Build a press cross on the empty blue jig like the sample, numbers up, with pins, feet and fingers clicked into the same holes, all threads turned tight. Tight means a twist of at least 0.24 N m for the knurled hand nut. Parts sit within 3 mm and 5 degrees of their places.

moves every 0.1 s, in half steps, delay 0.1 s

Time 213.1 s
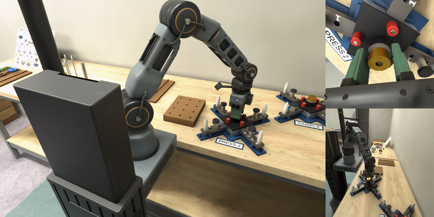C532 R573635441501600499546501589039e511531418

R500498500500418500500
R500500500500484500500
R500500500500552500500
R500500500500592500500
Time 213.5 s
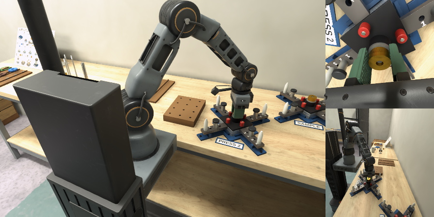C532 R573634441501600500514500599031e510531418

R500500500498608500500
R500500500498612500500
R500500502498612500500
R500500502498612500500
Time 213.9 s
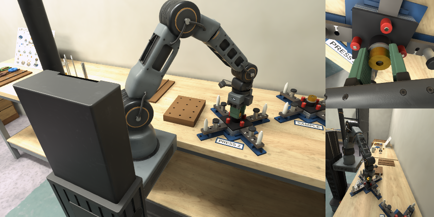C532 R573634441501600499581500559031e511531418

R500500502500612500500
R500500502500612500500
R500500502500612502500
R500500502500612502500
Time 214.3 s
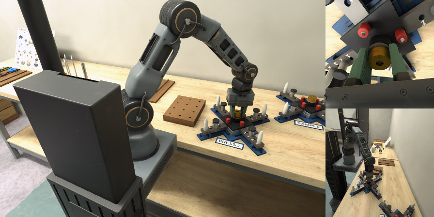C532 R573634441500600499600500490031e511531418

R500500500498612500500
R500500500498610500500
R500500500500610502500
R500500502500612502500
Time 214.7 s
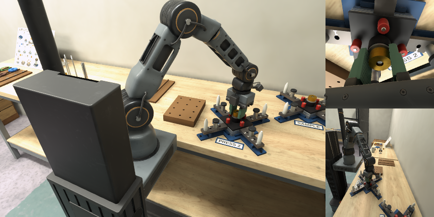C532 R573634441499600499551500414031e511531418

R500500502500612500500
R498500502500612500500
R498500502500612500500
R498500502500612500500
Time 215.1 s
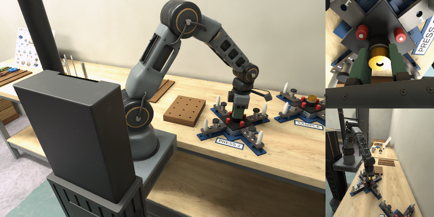C532 R573635441499600500471500404031e511531418

R500500502500612500500
R500500502500612500500
R502500500500612500500
R502500500500612500500
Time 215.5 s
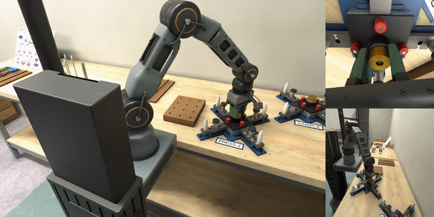C532 R573635441500600502409500458029e511531418

R500500500498610500500
R500500500498610500500
R500500500500610500509
R500500500500604500500
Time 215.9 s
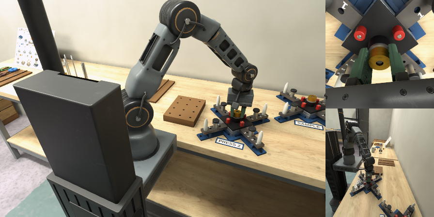C532 R573635441501600501408501538029e510531418

R500500500500588500500
R500500500500552500500
R500500500500520500500
hold
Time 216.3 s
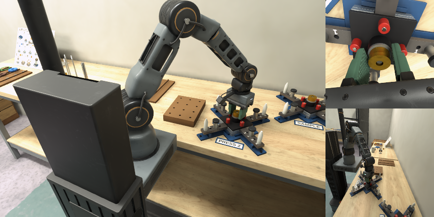C532 R573635441502600501439500579038e510531418

hold
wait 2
R500500500500462500500
R500500500500424500500
R500500500500404500500
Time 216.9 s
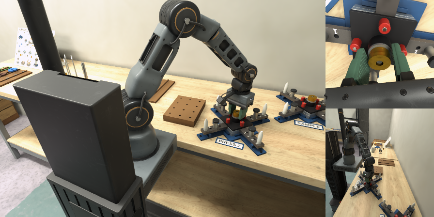C532 R573635441502600501437500578038e510531418

R500500500500394500500
R500500500502390500500
R500500500502390500500
R500500500500390500500
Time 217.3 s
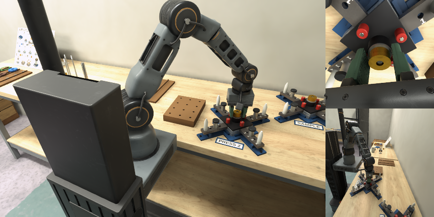C532 R573635441501600502400501505038e511531418

R500500500500390500500
R500500500500390500500
R500500500500390500500
R498500500500388500500
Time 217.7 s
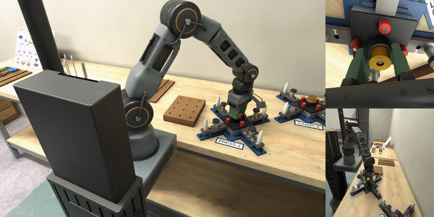C532 R573635441499600501422500438038e511531418

R498500500500388500500
R500500500500390500500
R500500500502390500500
R500500500502390500500
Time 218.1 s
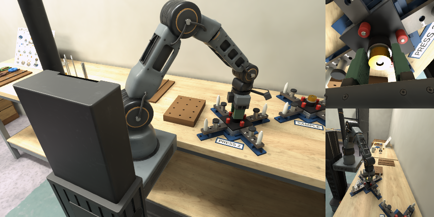C532 R573635441499600500503500400038e511531418

R500500500500390500500
R500500500500390500500
R500500500500388500500
R500500500500390500500
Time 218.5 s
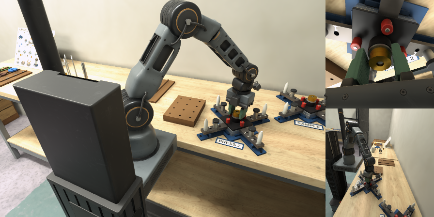C532 R573635441499600499576500434038e511531418

R500500500500390500500
R500500500500390500500
R500500500502390500500
R502500500502390500500
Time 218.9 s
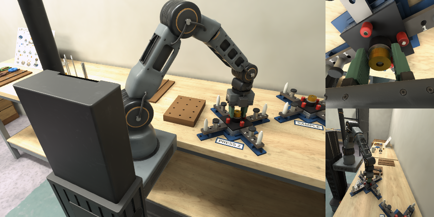C532 R573635441500600498600500501038e511531418

R502500498500388500500
R500500500500388500500
R500500500500392500484
R500500500502400500500
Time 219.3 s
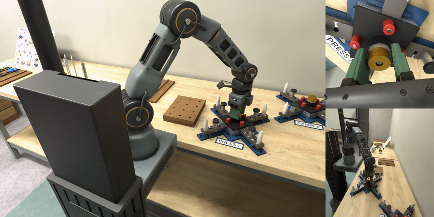C532 R573635441501600499559501581038e511531418

R500500500502414500500
R500498500500448500500
R500498500500480500500
hold
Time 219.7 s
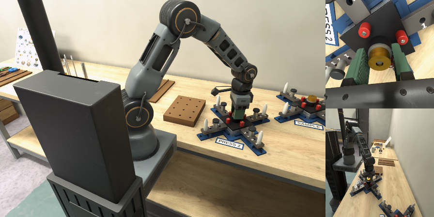C532 R573635441501600500503500600038e511531418

hold
hold
hold
R500500500500536500500
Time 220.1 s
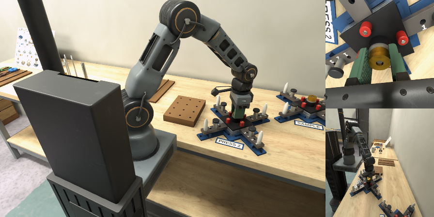C532 R573635441501600500501500600030e511531418

R500500500500572500500
R500502500498592500500
R500502500498600500500
R500502502498604500500
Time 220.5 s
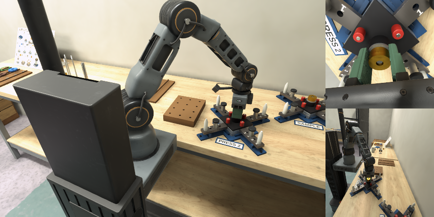C532 R573635441501600499543500590030e511531418

R500502502498606500500
R500500502500606500500
R500500502500606500500
R500500502500606502500
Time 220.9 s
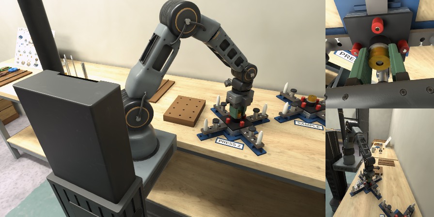C532 R573635441501600498594500533030e511531418

R500500502500606502500
R500500502500606500500
R500500502500606500500
R500500502500604500500
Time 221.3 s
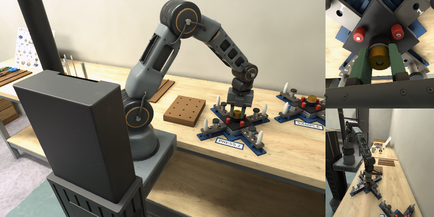C532 R573635441499600499590500456030e511531418

R500500502500604500500
R500500502500606500500
R500500502500606500500
R500500502500606500500
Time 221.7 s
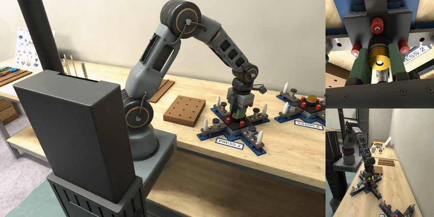C532 R573635441499600500542500409030e511531418

R500500502500606500500
R500500502500604500500
R500502502500604500500
R500502502500606500500
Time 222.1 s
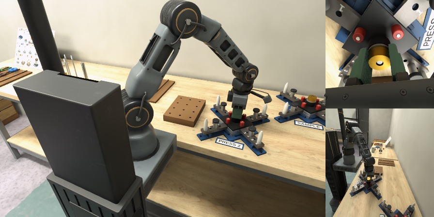C532 R573635441499600500457500410030e511531418

R502502502500606500500
R500502500500606500500
R500500500500496500500
hold
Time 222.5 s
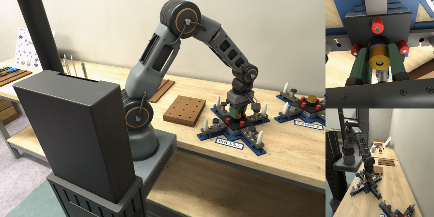C532 R573635441500600501406500466030e511531418

R500500500500476500504
R502500500500496500500
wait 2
R500500500500504500500
R502500500500514500500
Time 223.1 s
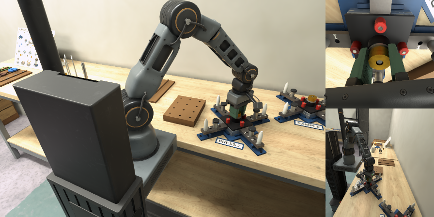C532 R573635441500600501414500448029e511531418

R500500500500524500500
R500500500500530500500
R500500500500522500500
R500500500500512500500
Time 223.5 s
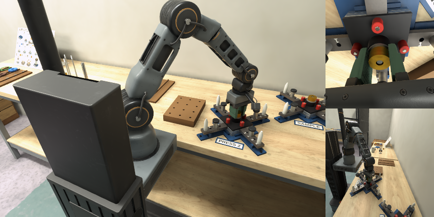C532 R573635441500600501409500459029e511531418

hold
hold
R500500500500504500516
hold
hold
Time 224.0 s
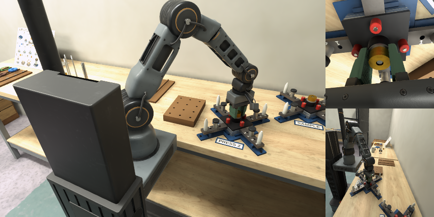C532 R573635441500600501407500463029e511531418

hold
hold
hold
hold
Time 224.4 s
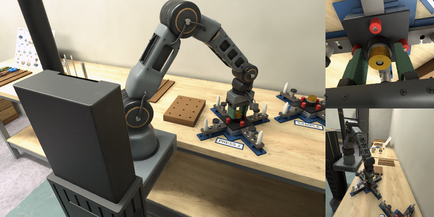C532 R573635441500600501407500464045e511531418

hold
R500498500
R500492500
R500482500
R500468500
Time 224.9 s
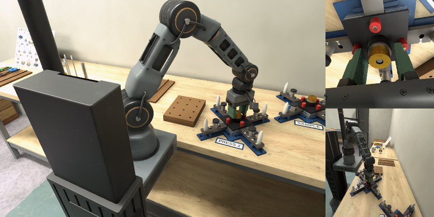C532 R573634441500600501407500464045e511531418

R496452500500500500514
R484430495
R473414490
R465410486
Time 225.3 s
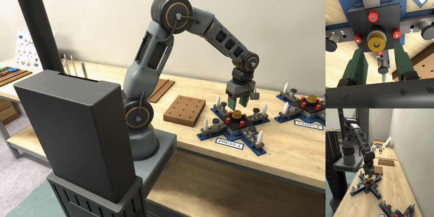C532 R571621440500600501407500464046e504527416

R463416486
R467432486
R473450488498500502500
R482472493
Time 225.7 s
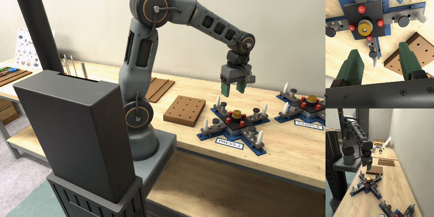C532 R564605437500600501407501464059e491521411

R488488497
hold
hold
hold
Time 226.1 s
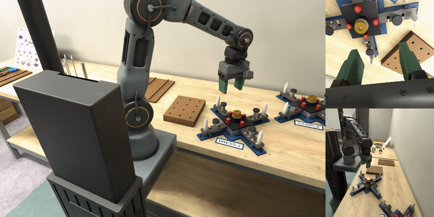C532 R561602437500600500407500465059e487520409

hold
hold
hold
hold
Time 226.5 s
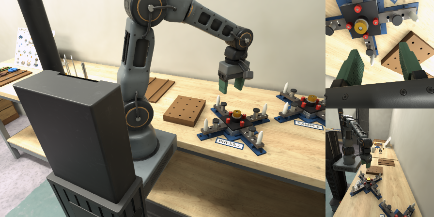C532 R561602437499600500407500465059e487520409

hold
hold
hold
hold
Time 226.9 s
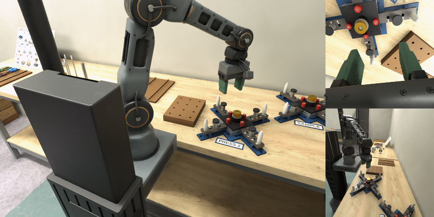C532 R561602437499600500407500465059e487520409

done
